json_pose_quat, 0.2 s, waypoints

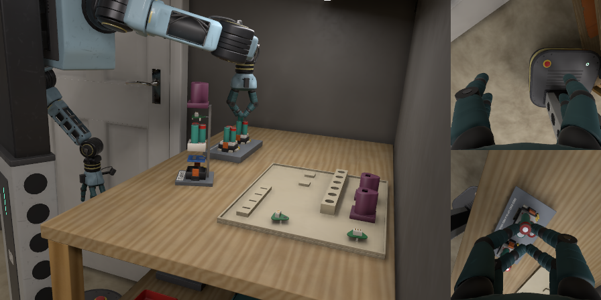R 527 -182 980, 0 0 -100, 86 -52 1, 13, tips 19 -15 131, 19 14 131, -19 6 127, -19 -6 128. L 182 249 588, 0 0 -100, 0 -100 0, 112, tips 19 66 131, 19 -66 131, -19 -66 131, -19 66 131. Base. Camera -373 -1151 1224, 63 73 -27, 77 -64 5
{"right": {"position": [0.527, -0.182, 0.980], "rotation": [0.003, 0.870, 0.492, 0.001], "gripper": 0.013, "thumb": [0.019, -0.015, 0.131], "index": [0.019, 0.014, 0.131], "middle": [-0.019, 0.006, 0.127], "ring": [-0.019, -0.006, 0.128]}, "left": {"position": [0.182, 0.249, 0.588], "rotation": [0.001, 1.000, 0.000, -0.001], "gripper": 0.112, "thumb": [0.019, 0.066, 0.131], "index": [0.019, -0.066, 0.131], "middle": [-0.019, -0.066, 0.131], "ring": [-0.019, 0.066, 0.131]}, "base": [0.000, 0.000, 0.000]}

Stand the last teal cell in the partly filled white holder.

{"right": {"position": [0.527, -0.186, 0.979], "rotation": [-0.003, 0.869, 0.494, -0.002], "gripper": 0.000, "thumb": [0.019, -0.005, 0.127], "index": [0.019, -0.003, 0.124], "middle": [-0.019, -0.001, 0.124], "ring": [-0.019, 0.000, 0.125]}, "left": {"rotation": [0.000, 1.000, 0.000, 0.000]}}
